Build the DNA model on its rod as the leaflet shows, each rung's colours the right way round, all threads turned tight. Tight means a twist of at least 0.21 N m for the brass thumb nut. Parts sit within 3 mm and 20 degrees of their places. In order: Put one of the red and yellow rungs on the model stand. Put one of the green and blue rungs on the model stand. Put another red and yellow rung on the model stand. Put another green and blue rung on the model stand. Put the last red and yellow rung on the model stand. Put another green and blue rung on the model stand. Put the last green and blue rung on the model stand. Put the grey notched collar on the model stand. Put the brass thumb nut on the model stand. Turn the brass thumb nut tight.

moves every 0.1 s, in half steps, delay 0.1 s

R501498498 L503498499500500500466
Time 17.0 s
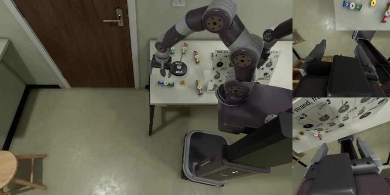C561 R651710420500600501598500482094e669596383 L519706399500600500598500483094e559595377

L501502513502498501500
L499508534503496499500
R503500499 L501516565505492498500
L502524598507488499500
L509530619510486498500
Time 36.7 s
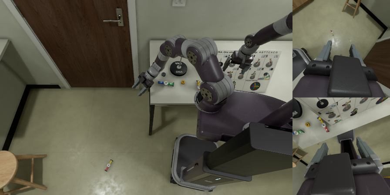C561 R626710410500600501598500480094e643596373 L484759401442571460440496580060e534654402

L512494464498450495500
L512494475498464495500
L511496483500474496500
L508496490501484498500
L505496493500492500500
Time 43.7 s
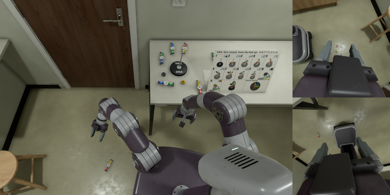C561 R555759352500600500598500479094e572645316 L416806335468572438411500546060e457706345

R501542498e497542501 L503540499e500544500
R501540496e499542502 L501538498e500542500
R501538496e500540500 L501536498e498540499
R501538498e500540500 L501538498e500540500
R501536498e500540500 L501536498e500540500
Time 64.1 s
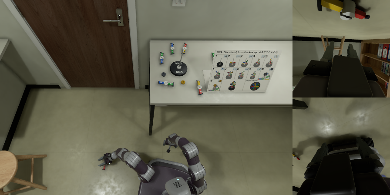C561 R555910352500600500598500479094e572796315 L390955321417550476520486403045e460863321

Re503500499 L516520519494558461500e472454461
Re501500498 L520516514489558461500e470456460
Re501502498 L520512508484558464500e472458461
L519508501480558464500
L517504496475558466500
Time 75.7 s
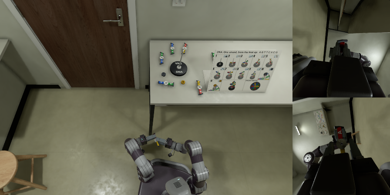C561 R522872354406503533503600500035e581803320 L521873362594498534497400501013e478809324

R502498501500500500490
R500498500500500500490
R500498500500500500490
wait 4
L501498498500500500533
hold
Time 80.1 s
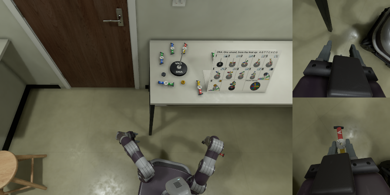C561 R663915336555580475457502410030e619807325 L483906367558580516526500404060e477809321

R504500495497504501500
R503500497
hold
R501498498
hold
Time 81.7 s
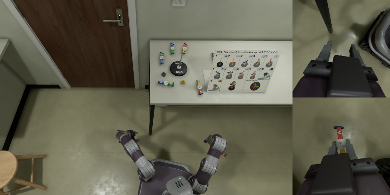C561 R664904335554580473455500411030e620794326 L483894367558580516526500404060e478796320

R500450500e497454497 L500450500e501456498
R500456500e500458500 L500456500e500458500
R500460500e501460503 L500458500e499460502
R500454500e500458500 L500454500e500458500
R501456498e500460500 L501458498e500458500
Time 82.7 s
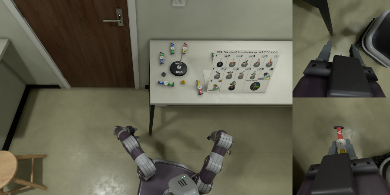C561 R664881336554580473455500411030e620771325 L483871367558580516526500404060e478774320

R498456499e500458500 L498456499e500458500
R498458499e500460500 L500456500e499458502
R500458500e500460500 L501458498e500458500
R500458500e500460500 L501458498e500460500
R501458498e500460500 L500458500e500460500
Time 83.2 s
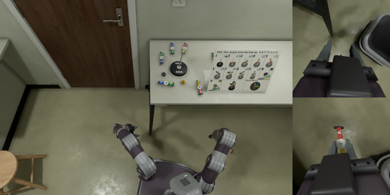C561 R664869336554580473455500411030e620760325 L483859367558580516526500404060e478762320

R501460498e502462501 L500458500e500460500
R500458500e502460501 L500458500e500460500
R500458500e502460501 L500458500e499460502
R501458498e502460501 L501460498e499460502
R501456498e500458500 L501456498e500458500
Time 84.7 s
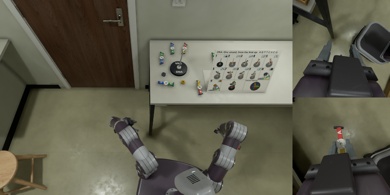C561 R664838336554580473455500411030e620729325 L483828367558580516526500404060e478732320

R501458498e500460500 L500460500e499460502
R501460498e500462500 L500458500e500460500
R501460498e500462500 L499460497e500462500
R499462497e501464503 L499462497e500464500
R498458499e501460503 L501458498e500460500
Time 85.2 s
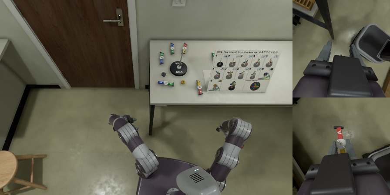C561 R664826335554580473455500411030e620717325 L483816367558580516526500404060e478720320

R500460500e501462503 L501460498e499458502
R501464498e503466503 L501464498e499462504
R501472498e502472505 L500472500e497470503
R500478500e503478503 L500476500e499476504
R500484500e501486503 L501484498e499484502
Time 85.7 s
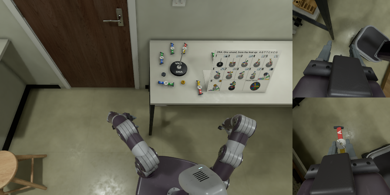C561 R664817336554580473455500411030e620708326 L483807367558580516526500404060e477710320

R499490497
hold
hold
hold
L499496497
R500494500 L499492497
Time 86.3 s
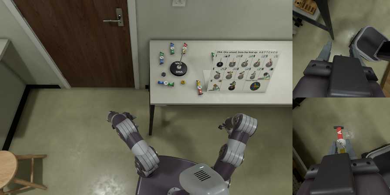C561 R664816335554580473455500411030e620707326 L483806367558580516526500404060e477709320

R500488500e500490500 L500488500e500490500
R501480498e502482501 L500480500e499482502
R501476498e502476501 L501474498e499476502
R501470498e502472501 L501470498e500470500
R501462498e500466500 L501464498e500466500
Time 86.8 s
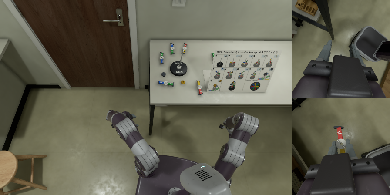C561 R664812336554580473455500411030e620702326 L483802367558580516526500404060e478704320

R499456497e499458497 L498456499e501460498
R499452497e497456497 L499450497e501456496
R500450500e499456497 L501450498e503456497
R500454500e500458500 L501454498e500458500
R501456498e500458500 L500456500e499458502
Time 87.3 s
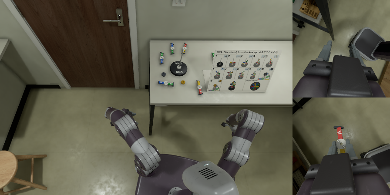C561 R664800336554580473455500411030e620690325 L483790367558580516526500404060e478693320

R501458498e500460500 L500456500e499458502
R501458498e500462500 L501458498e500460500
R501456498e500460500 L501458498e501460498
R499456497e500458500 L501456498e500458500
R499460497e501462503 L501458498e499460502
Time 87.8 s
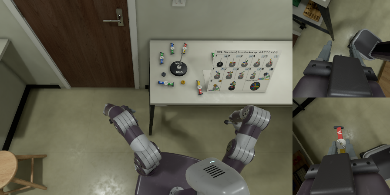C561 R664788335554580473455500411030e620679325 L483779367558580516526500404060e478682320

R500458500e500460500 L499458497e500460500
R500458500e500460500 L499458497e500460500
R501458498e500460500 L501458498e500460500
R501460498e502462501 L500460500e499460502
R501460498e500462500 L500460500e499462502
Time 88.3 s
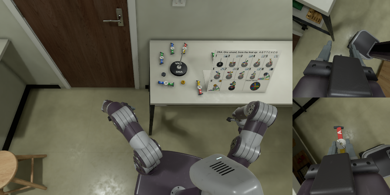C561 R664778336554580473455500411030e620668325 L483768367558580516526500404060e478671320

R499460497e500462500 L501460498e500462500
R499458497e500462500 L501458498e501460498
R501458498e500460500 L499458497e500460500
R501458498e500462500 L499458497e500460500
R500462500e501464503 L501462498e499462502
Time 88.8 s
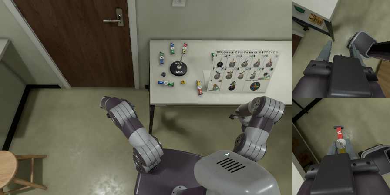C561 R664768335554580473455500411030e620660325 L483758367558580516526500404060e478662320

R500462500e501464503 L501462498e499462502
R501460498e502462501 L501460498e500462500
R499460497e500462500 L499458497e500462500
R499460497e500462500 L499458497e500462500
R501460498e500462500 L501460498e500462500
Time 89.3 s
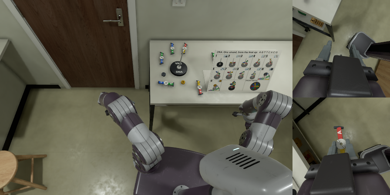C561 R664758336554580473455500411030e620649325 L483748367558580516526500404060e478652320

R501458498e500462500 L501460498e500462500
R501460498e500462500 L501460498e499462502
R499462497e500464500 L501460498e499462502
R499462497e500464500 L501462498e500464500
R501460498e500464500 L501462498e500464500
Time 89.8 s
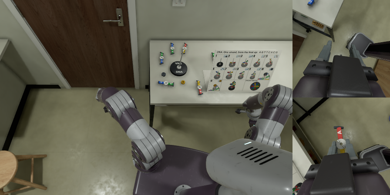C561 R664747336554580473455500411030e620637325 L483736367558580516526500404060e478640320

R501462498e502464501 L499462497e500464500
R501462498e502464501 L499460497e500462500
R501462498e501464503 L500460500e499462502
R499460497e500462500 L501460498e499462502
R499458497e500462500 L501460498e500462500
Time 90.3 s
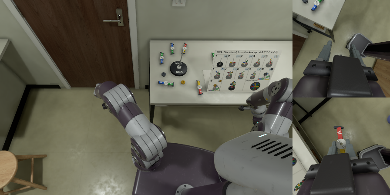C561 R664737336554580473455500411030e620627325 L483726367558580516526500404060e478629320

R501460498e502464501 L499462497e500464500
R501462498e501464503 L499460497e499462502
R501460498e502462501 L501458498e499460502
R499458497e500460500 L501458498e500460500
R499458497e500460500 L501460498e500462500
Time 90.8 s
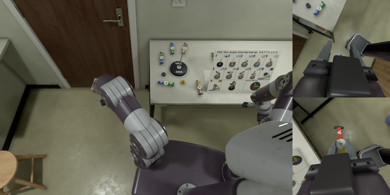C561 R664726336554580473455500411030e620616325 L483716367558580516526500404060e478619320

R501460498e501462503 L499460497e499462502
R501466498e502466505 L501464498e499464504
R501472498e504472506 L501472498e496468505
R499478497e501480503 L501480498e499476504
R499484497e500486500 L499484497e500486500
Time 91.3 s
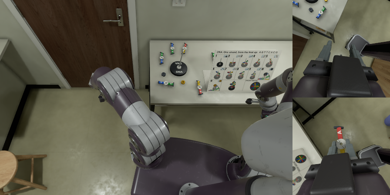C561 R664717336554579473455500411030e620608326 L483707367558580516526500404060e477610320

Le501492498
R501496498
hold
hold
hold
B501503502
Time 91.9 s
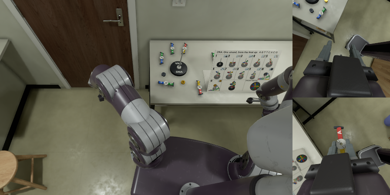C561 R664716336554580473455500411030e620607326 L483706367558580516526500404060e477609320

B502511505
B504521510
B506530515
B509539519
B510548523
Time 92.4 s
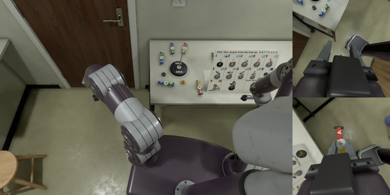C561 R653716343555580475458500409030e606607334 L471706368557580518530500405060e463610323

B511554526
B512559529
B513563531
B513567533
B513569534
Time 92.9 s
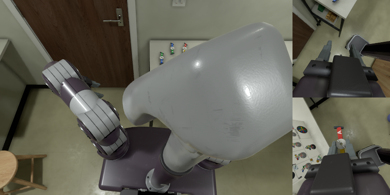C561 R615716366557580481468500405030e567607353 L431706372555580524540500408060e427609325

B513568533
B513567532
B512562531
B511558529
B510552525
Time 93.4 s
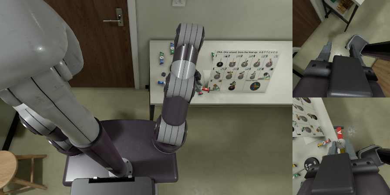C561 R571716385560579487478500402030e532607365 L388706371553580530549500413060e395609324

B509545522
B508536518
B506528514
B504518509
B502508504
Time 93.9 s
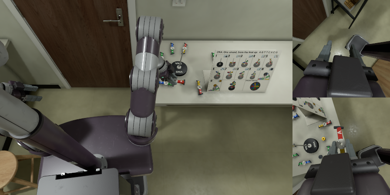C561 R539716396560579492486500401030e501607373 L357706367550579534556500417060e368609321

B507502504
B518500511
B532499520
B544500527
B551500531
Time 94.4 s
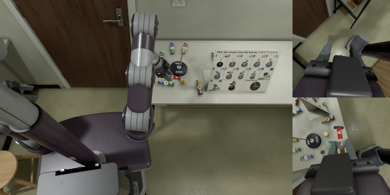C561 R533716408560580495491501400030e494607388 L353705371548580537560501420060e364610329

B551501530
B546500527
B536500522
B521500514
hold
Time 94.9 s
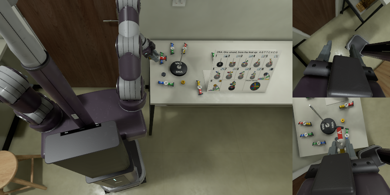C561 R517716442561579500500500400030e482607412 L341706387545580540567500426060e358609342

hold
hold
hold
hold
hold
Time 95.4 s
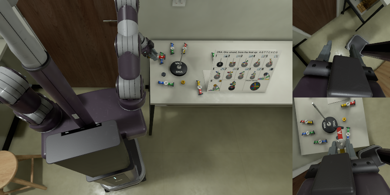C561 R517716440561580501501501400030e482607412 L341706385544580541568500426060e357609342

hold
hold
hold
hold
E496500
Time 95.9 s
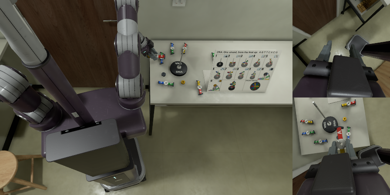C561 R516716441561580501501501400030e482607412 L341706385545580541568500426060e357609342

E480500
E454500
E423500
E393500
E368500
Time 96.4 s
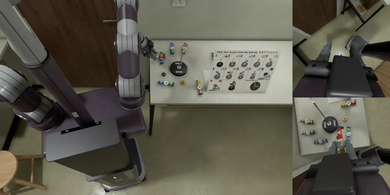C561 R516716441561580501501500400030e482607412 L341706386545580541568500426060e357609342

E349500
E339500
E338500
E346500
E361500
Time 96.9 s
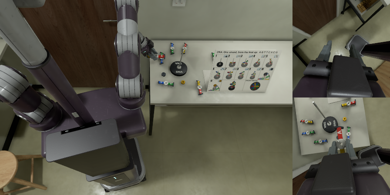C561 R516716441561580501501500400030e482607412 L341706386545580541568500426060e357609342

E385500
E415500
E448500
hold
hold
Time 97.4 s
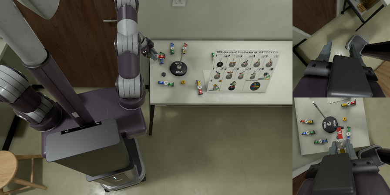C561 R516716441561580501501500400030e482607412 L341706386545580541568500426060e357609342

hold
hold
hold
hold
R519496507
R541494517
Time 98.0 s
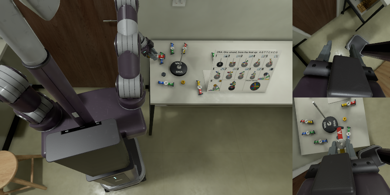C561 R517716441561580501501500400030e482607412 L341706386545580541568500426060e357609342

R570492529
R592490537498500501500
R608488539
R612486538
R608486534
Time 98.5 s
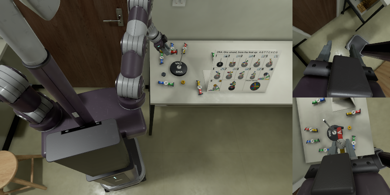C561 R539714450560580499500499400030e495609414 L341706386545580541568500426060e357609342

R598486532
R581492523503498497500
R561502516
R538510510
R520514504
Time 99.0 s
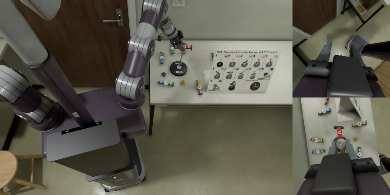C561 R561713457560580500501500400030e508615414 L341706386545580541568500426060e357609342

R508512501
R502508499502500499500
R499504498
hold
hold
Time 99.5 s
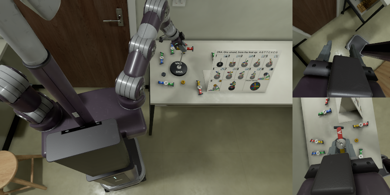C561 R562716458561580501501500400030e510618415 L341706386544580541568500426060e357609342

hold
hold
hold
hold
R499496496
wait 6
R500500500
R501502504
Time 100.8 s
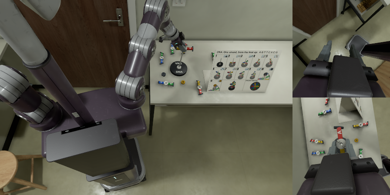C561 R562716457561580501501500400030e510618415 L341706386544580541568500426060e357609342

R501502507500500503500
R502502509
R502502509501500502500
R502502509501500502500
R499502508
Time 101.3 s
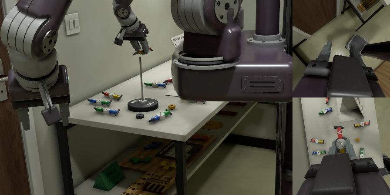C517 R492576661528581552588500452030e505479594 L449565431486580559597500523060e495469424

R494502504499500502500
R493502506499500504500
R493504506497500503500
R493504506
R494502504
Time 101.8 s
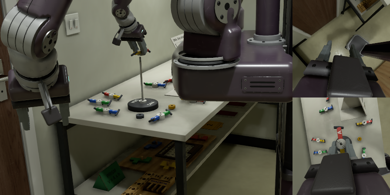C517 R490578662527582550588501452030e504481595 L449565431486580559597500523060e495469424

R494502504
R497504501499500502500
R500508500
R503510499
R503510499
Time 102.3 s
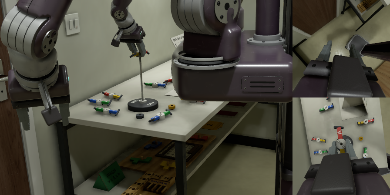C517 R489580663526582550588501452030e504483596 L449565431486580559597500523060e495469424

R501508498
R501508498
R503510499
R504510501
R504508501
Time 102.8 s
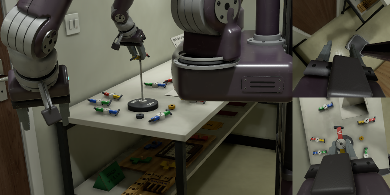C517 R489583663526582550588501452030e503486597 L449565431486580559597500523060e495469424

R504508501
R504512501
R502512501
R501512503
R502510501
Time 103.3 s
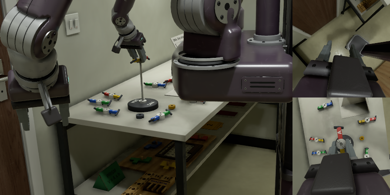C517 R489586663526582550588501452030e503488597 L449565431486580559597500523060e495469424

R504506501500500500500
hold
hold
R500514500505500498500
R499532497510500495500
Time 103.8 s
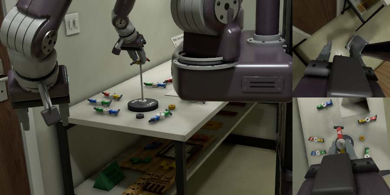C517 R489588663527582551587501452030e502490597 L449565431486580559597500523060e495469424

R501552496
R501562498503500499500
R501568498
R501566498
R501566496
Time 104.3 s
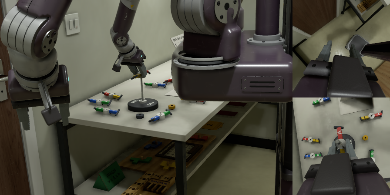C517 R489605663529579553587501451030e499504599 L449565431486580559597500523060e495469424

R501568498
R501568498
R501564498
R501554498
R501540498
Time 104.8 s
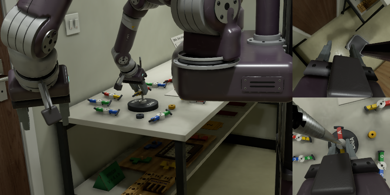C517 R488621663529579553587501451030e498519600 L449565431486580559597500523060e495469424

R501526496
R501516498
R501506498
hold
hold
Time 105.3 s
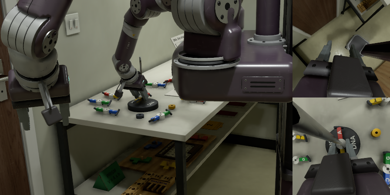C517 R488626663529579554587501451030e498526599 L449565431486580559597500523060e495469424

R501500498
R501498498500500500521
hold
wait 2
R501494496
R497482490
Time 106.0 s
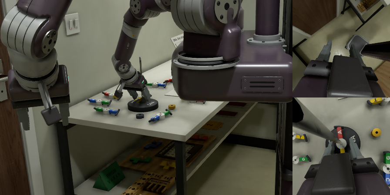C517 R488626663529579554587501451051e498525599 L449565431486580559597500523060e495469424

R490470481500498500509
R484458473502496501500
R481452470502492501500
R473458475503472497500
R464472482506450496500
